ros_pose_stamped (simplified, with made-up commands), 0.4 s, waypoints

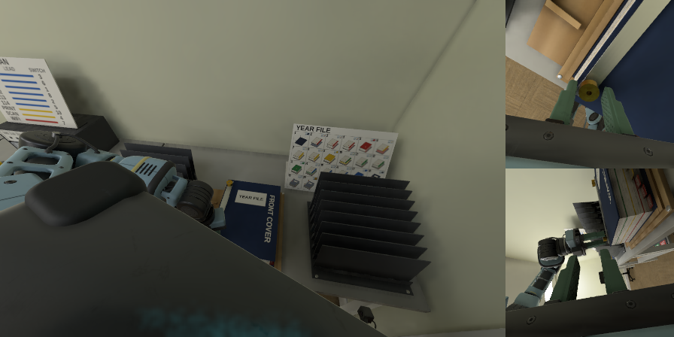R 247 -14 146, 29 96 -2, 1 -3 -100, 28. L 258 285 109, 1 -2 -100, 68 -73 2, 33. Base. Head 30 45. Camera 103 41 681, 61 35 -71, 50 -87 0
right_pose: {position: {x: 0.2469, y: -0.0142, z: 0.1458}, orientation: {x: -0.709, y: 0.098, z: -0.110, w: 0.690}}
right_gripper: {position: 0.0284}
left_pose: {position: {x: 0.2575, y: 0.2851, z: 0.1094}, orientation: {x: 0.931, y: 0.366, z: 0.001, w: 0.010}}
left_gripper: {position: 0.0333}
base: {forward: 0.0000, left: 0.0000, turn_left: 0.000}
head: {pan: 0.524, tilt: 0.787}

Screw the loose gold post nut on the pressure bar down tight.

right_pose: {position: {x: 0.2469, y: -0.0142, z: 0.1459}, orientation: {x: -0.709, y: 0.097, z: -0.111, w: 0.690}}
left_pose: {position: {x: 0.2579, y: 0.2848, z: 0.1091}, orientation: {x: 0.794, y: 0.608, z: 0.000, w: 0.009}}
left_gripper: {position: 0.0003}
